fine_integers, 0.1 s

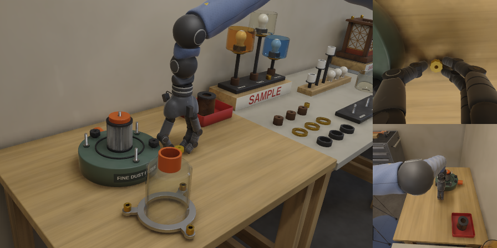R 780 -181 802, -1 0 -100, -48 -88 0, 32, tips 0 -28 176, 15 27 178, -15 27 178. Camera 387 713 1345, 35 -83 -43, -91 -41 7
77989,-18109,80216,30412,-7782,-107,3228,0,-2792,17638,1517,2676,17781,-1517,2696,17817

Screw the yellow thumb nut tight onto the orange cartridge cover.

77956,-18089,80176,30411,-7774,-102,3126,0,-2618,17650,1517,2493,17785,-1517,2500,17821
